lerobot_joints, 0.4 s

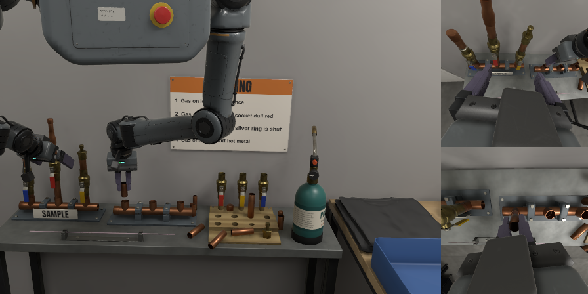R joints 3 1 -41 80 18 -74 34, 400 -37 887, 17 -4 -98, -19 -98 0, 20. L joints -29 29 -13 115 -17 -24 18, 375 172 1006, 67 -42 -62, -53 -85 0, 94. Torso joints 671. Base. Camera -934 153 1472, 88 -35 -32, -37 -93 3
{"right_j1.pos": 3.1, "right_j2.pos": 1.5, "right_j3.pos": -40.8, "right_j4.pos": 79.8, "right_j5.pos": 18.5, "right_j6.pos": -74.5, "right_j7.pos": 33.9, "right_grip.pos": 22, "left_j1.pos": -28.7, "left_j2.pos": 28.7, "left_j3.pos": -12.7, "left_j4.pos": 115.3, "left_j5.pos": -16.9, "left_j6.pos": -24.1, "left_j7.pos": 17.7, "left_grip.pos": 100, "t1.pos": 671.2, "forward.pos": 0.0, "left.pos": 0.0, "turn_left.pos": 0.0}

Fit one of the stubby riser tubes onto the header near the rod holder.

{"right_j1.pos": 2.8, "right_j2.pos": 0.5, "right_j3.pos": -39.0, "right_j4.pos": 77.3, "right_j5.pos": 17.2, "right_j6.pos": -71.9, "right_j7.pos": 33.5, "right_grip.pos": 0, "left_j1.pos": -28.7, "left_j2.pos": 28.7, "left_j3.pos": -12.7, "left_j4.pos": 115.3, "left_j5.pos": -17.0, "left_j6.pos": -24.0, "left_j7.pos": 17.7, "left_grip.pos": 100, "t1.pos": 671.2, "forward.pos": 0.0, "left.pos": 0.0, "turn_left.pos": 0.0}
